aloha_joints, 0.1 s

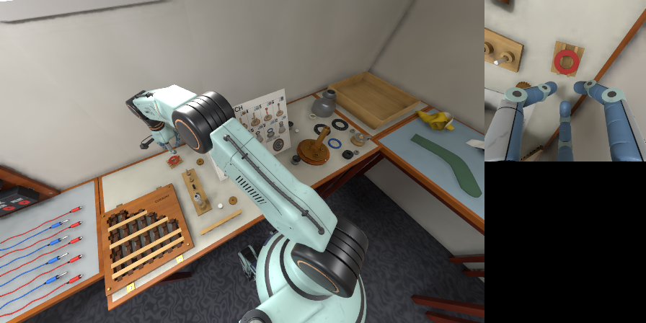R joints -22 53 55 -7 64 29, 609 232 90, 4 -6 -100, 100 -8 4, 30, tips 0 -23 147, 20 12 146, -20 11 147. Torso joints 276. Base. Camera 34 174 693, 48 -26 -83, -48 -88 0
[-0.383, 0.928, 0.953, -0.130, 1.125, 0.512, 0.21, 0.000, -0.023, 0.147, 0.020, 0.012, 0.146, -0.020, 0.011, 0.147, 0.276, 0.000, 0.000, 0.000]

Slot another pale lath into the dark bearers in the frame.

[-0.384, 0.925, 0.957, -0.131, 1.123, 0.513, 0.21, 0.000, -0.023, 0.147, 0.020, 0.012, 0.146, -0.020, 0.011, 0.147, 0.276, 0.000, -0.029, -0.003]
